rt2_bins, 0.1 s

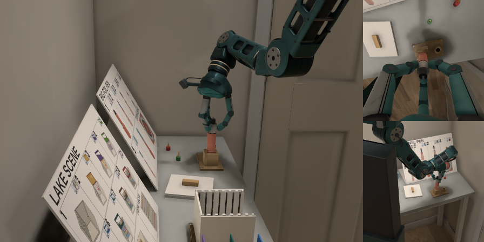R 464 -139 132, 0 0 -100, -3 -100 0, 24, tips 0 -21 152, 17 10 152, -18 10 153. Base. Camera -128 834 511, 56 -77 -31, -80 -60 3

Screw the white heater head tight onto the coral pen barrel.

0 128 128 128 128 128 118 241 128 125 128 127 127 128 126 130 128 128 128 128
